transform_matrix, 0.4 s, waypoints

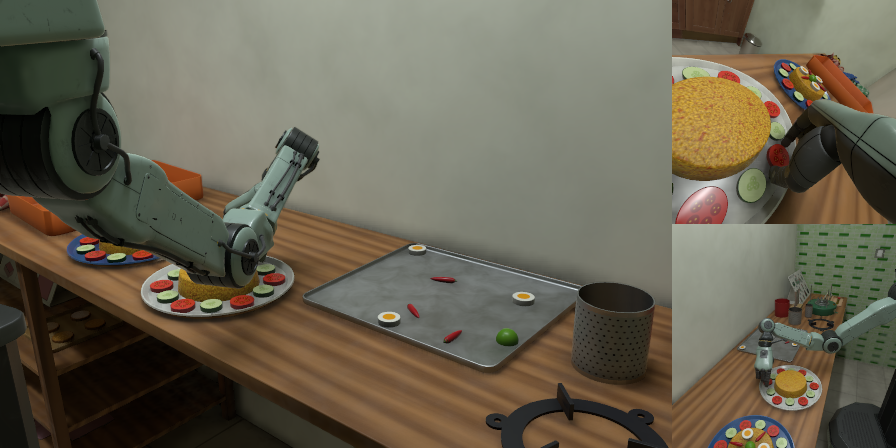R 698 239 35, 0 0 -100, -4 100 0, 23, tips 20 27 148, 20 85 150, 8 52 82, -13 49 74. Base. Camera -354 -586 547, 82 47 -33, 49 -87 -4
matrix: -0.999 -0.036 0.004 0.698 -0.036 0.999 0.002 0.239 -0.004 0.002 -1.000 0.035; gripper: 0.023; thumb: 0.020 0.027 0.148; index: 0.020 0.085 0.150; middle: 0.008 0.052 0.082; ring: -0.013 0.049 0.074
base: 0.000 0.000 0.000

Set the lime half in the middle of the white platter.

matrix: -0.999 -0.037 0.003 0.698 -0.037 0.999 0.002 0.239 -0.003 0.001 -1.000 0.037; gripper: 0.025; thumb: 0.020 0.025 0.148; index: 0.020 0.087 0.150; middle: 0.008 0.052 0.084; ring: -0.013 0.049 0.075
